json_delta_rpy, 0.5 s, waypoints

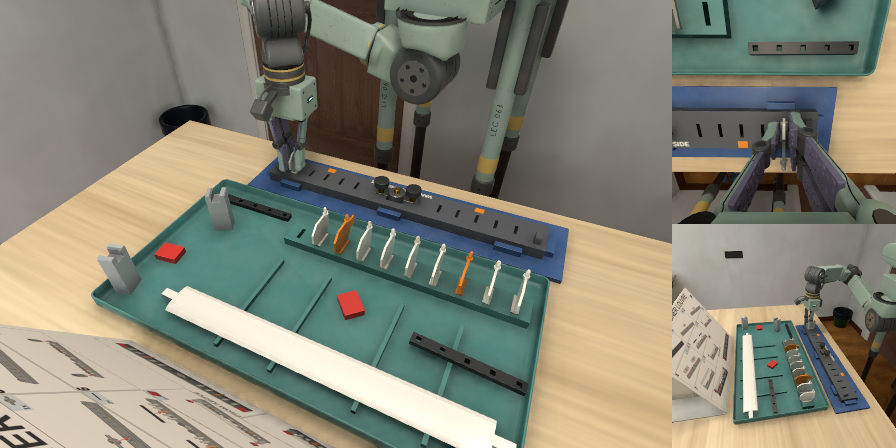R 527 -108 55, 1 0 -100, 12 -99 0, 12. Base. Camera 1009 312 468, -61 -42 -67, -55 83 -2

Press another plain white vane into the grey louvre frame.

{"arm": {"position": {"x": 20.6, "y": 22.2, "z": 48.8}, "rotation": {"roll": 0.1, "pitch": 0.0, "yaw": 0.0}}, "base": {"forward": -0.1, "left": 0.1, "turn_left": 0.0}}
